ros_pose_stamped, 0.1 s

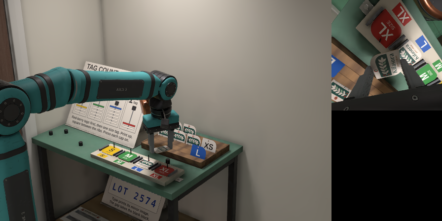R 590 66 73, 4 7 -100, -95 32 -1, 55. Camera -355 -1072 786, 60 71 -37, 76 -65 -2
pose: {position: {x: 0.5899, y: 0.0664, z: 0.0730}, orientation: {x: -0.583, y: 0.812, z: 0.020, w: 0.037}}
gripper: {position: 0.0546}

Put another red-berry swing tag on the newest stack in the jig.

pose: {position: {x: 0.5688, y: 0.0730, z: 0.0688}, orientation: {x: -0.690, y: 0.717, z: 0.063, w: 0.069}}
gripper: {position: 0.0516}
